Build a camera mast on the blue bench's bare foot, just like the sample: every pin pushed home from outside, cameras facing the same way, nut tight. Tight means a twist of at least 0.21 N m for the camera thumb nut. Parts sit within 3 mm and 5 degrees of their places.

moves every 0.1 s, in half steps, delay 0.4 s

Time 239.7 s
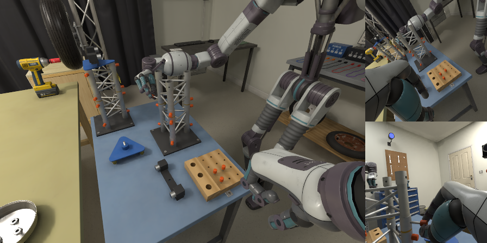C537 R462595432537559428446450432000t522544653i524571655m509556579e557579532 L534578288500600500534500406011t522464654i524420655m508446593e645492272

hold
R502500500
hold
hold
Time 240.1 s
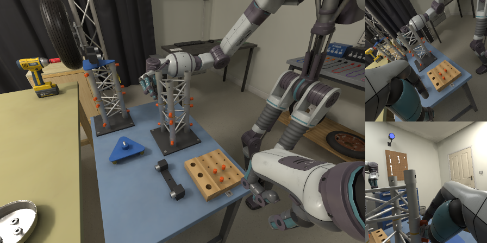C537 R467594428537558428446450432000t521544653i524571655m509556579e561581532 L534578288500600500534500406011t522464654i524420655m508446593e645492272

hold
Rt503509497
hold
hold
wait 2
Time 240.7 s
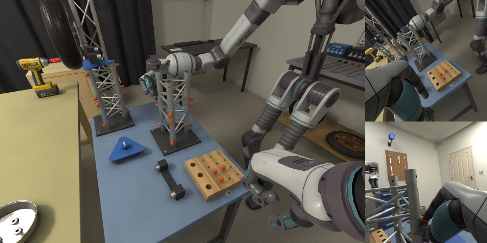C537 R468594428537558428446450432000t521544653i524571655m509556579e561581532 L534578288500600500534500406011t522464654i524420655m508446593e645492272

hold
hold
hold
hold
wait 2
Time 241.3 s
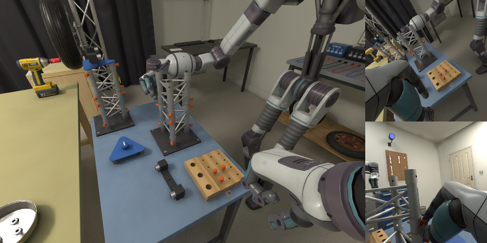C537 R468594428537558428446450432000t522544653i524571655m509556579e561581532 L534578288500600500534500406011t522464654i524420655m508446593e645492272

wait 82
Li499499501
Lt499507501i500489502m500499507
Lt499523502i502478502m499492530
Rt503508498i501489496 Lt500537501i505468501m498462554
Lt501538498i507466498m501434551
Lt501526497i503473497m504440532
Lt500516496i505484497m500463507
Lt500508498i504492498m500481500
hold
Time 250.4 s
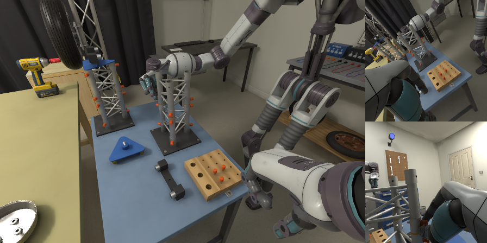C537 R468594428537558428446450432000t522544653i524571655m509556579e561581532 L534578288500600500534500406045t521484656i527399657m507439624e645492272

Lm500493500
hold
hold
hold
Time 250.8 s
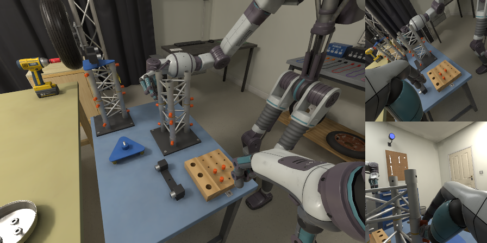C537 R468594428537558428446450432000t522543653i524571655m509556579e561581532 L534578288500600500534500406118t521512652i532372654m509377654e645492272

hold
Rt502504499i501495498 L490498525493496505500t500491502i500507501m500504500
Rt501500500i500499500 L477496553486490512500t500488502i500510501m500507500e514488498
Rt500499500i500501500 L462502575481486515500t500486501i500512501m500510500e504486499
Ri500501500 L450514585479484515500t500488500i500511500m500511500e482494501
Rt500499500 L437528587482484513500t500490500i500511500m500511500e459502504
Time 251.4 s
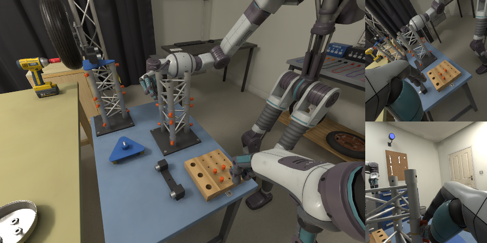C537 R468594428537558428446450432000t522543653i524571655m509556579e561581532 L533578290499600498535499406119t521513652i534372654m509371654e645492272

Rt500499500i500500499 L430534582486484512500t500490500i500511500m500511500e440506507
Rt500495500i499505500m500500501 L427540577489484508500t500490500i500511500m500511500e425512510
Rt500493500i499508500m500501504 L425540573491486507500t500489500i500511500m500511500e415516515
Rt500495500m500498508 L425542573493488505500t500490500i500511500m500511500e410516518
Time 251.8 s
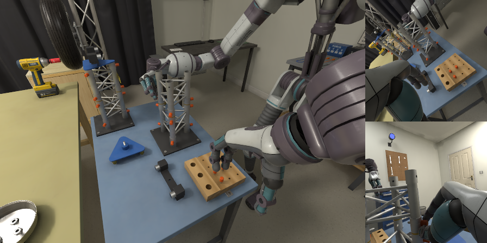C537 R468594428537558428446450432002t522542653i524574655m509556579e561581532 L524580304491598485545490411093t522497653i533386655m509382654e644490272

R495500503t500498500i500503500m500499505 L424542571495488505500t500491500i500511500m500511500e407518524
R477498515m499499508 L422540569497488504500t500492500i500505500m500511500e406520531
R461494530504500503500m499500507 L420538568499488504500t500499500i500504500m500505500e407524538
R470482548513498508500 L420540568500488502500t500498500i500502500m500505500e408528542
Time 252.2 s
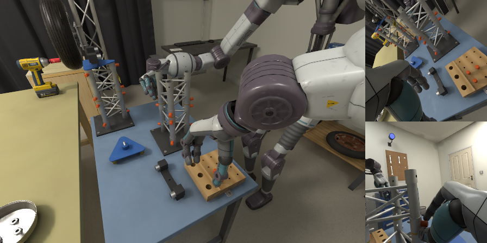C537 R468594428537558428446450432010t522537653i523579655m509556581e561581532 L508588320489596476555486418067t522485653i533399655m509396654e628492274

R491466557524496514500 L420542570502488500500t500501500i500501500m500501500e410532546
R516440563529496519500 L418534570504490501500t500496499i500502499m500502499e413530551
R534424564531496519500 L420530570504490501500t500499500i500501500m500501500e416530555
R542422564532496517500 L422532569504488501500t500499500e420532558
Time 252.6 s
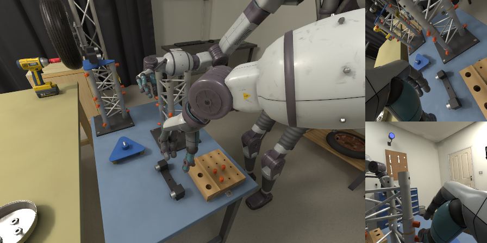C537 R462593432536560429447451431011t522536653i523581655m508554591e558579532 L491597335490596473563485424051t522478654i533407655m509407654e607496281

R539420561532498517500 L420532568506488501500t500496500i500502500m500502500e423534563
R533416560532498515500 L418530568508490499500t500499500i500499500m500500501e426534567
R529414561530498515500 L416524570510490500500i500499500m500499500e430532572
R522414562530500515500 L418524572510488500500m500499500e433534574
